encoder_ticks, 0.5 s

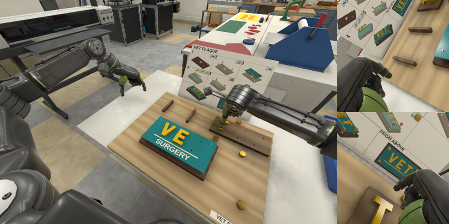R joints 85 17 -91 85 48 -79 81, 587 -30 80, 1 1 -100, 99 -16 1, 58, tips 15 -3 124, 15 97 126, 6 44 74, -10 40 66, -21 40 59. L joints 81 72 -72 86 106 -68 -34, 508 389 158, 0 0 -100, -72 70 0, 61, tips 15 5 124, 15 -98 125, 6 -44 74, -10 -40 66, -21 -39 59. Torso joints 411. Base. Camera 98 35 533, 65 29 -70, 40 -92 0
3014,2246,1015,3016,2596,1145,2974,58,15,-3,124,15,97,126,6,44,74,-10,40,66,-21,40,59,2971,2867,1232,3022,3255,1272,1665,61,15,5,124,15,-98,125,6,-44,74,-10,-40,66,-21,-39,59,411,0,0,2048

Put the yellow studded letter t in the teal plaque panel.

2989,2242,985,3007,2575,1174,2996,48,15,3,124,15,92,126,6,43,74,-10,40,65,-22,40,59,2973,2867,1233,3021,3255,1271,1666,61,15,5,124,15,-98,125,6,-44,74,-10,-40,66,-21,-40,60,409,0,0,2048
